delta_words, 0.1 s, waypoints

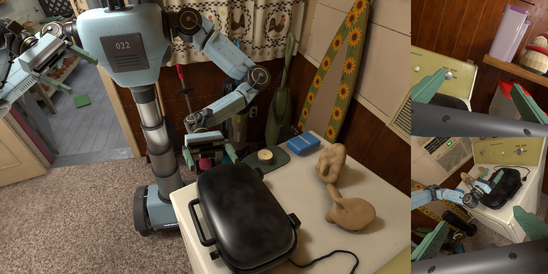R -356 237 564, 84 52 -14, -31 25 -92, 110. L -10 438 403, 28 -13 -95, -96 -13 -26, 110. Camera 702, -5 65 76, 100 7 0

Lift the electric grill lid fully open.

R right 0 L right 0 tipaway 0
